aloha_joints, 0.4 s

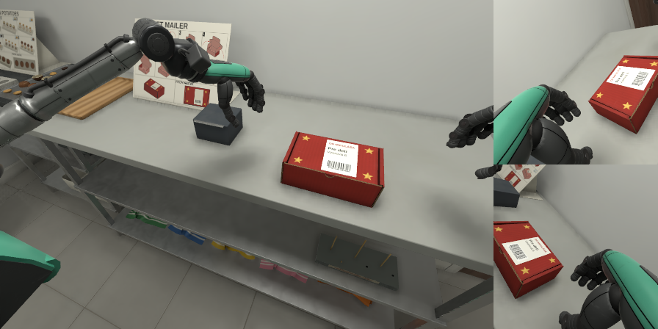R joints 68 70 -51 114 84 -55 14, 518 -197 1066, 12 22 -97, 85 48 21, 47, tips 15 15 124, 21 77 126, 4 77 126, -12 78 122, -27 81 109. L joints 64 67 -46 111 85 -58 9, 526 204 1065, 10 -22 -97, -84 50 -20, 47, tips 15 -16 125, 21 -78 125, 4 -78 125, -13 -78 122, -28 -80 110. Torso joints 268. Base. Head 22 38. Camera 122 31 1326, 67 29 -69, 37 -93 -4
[1.112, 1.177, -0.796, 1.938, 1.479, -1.016, 0.159, 0.49, 0.015, -0.016, 0.125, 0.021, -0.078, 0.125, 0.004, -0.078, 0.125, -0.013, -0.078, 0.122, -0.028, -0.080, 0.110, 1.186, 1.217, -0.893, 1.993, 1.462, -0.966, 0.236, 0.49, 0.015, 0.015, 0.124, 0.021, 0.077, 0.126, 0.004, 0.077, 0.126, -0.012, 0.078, 0.122, -0.027, 0.081, 0.109, 0.268, 0.000, 0.000, 0.000, 0.383, 0.665]

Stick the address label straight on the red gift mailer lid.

[1.112, 1.176, -0.797, 1.939, 1.476, -1.017, 0.162, 0.49, 0.015, -0.015, 0.125, 0.021, -0.078, 0.125, 0.004, -0.078, 0.125, -0.012, -0.079, 0.122, -0.028, -0.080, 0.110, 1.185, 1.216, -0.893, 1.990, 1.464, -0.966, 0.233, 0.49, 0.015, 0.015, 0.124, 0.021, 0.078, 0.126, 0.004, 0.078, 0.126, -0.013, 0.078, 0.122, -0.028, 0.080, 0.110, 0.268, 0.000, 0.000, 0.000, 0.382, 0.665]
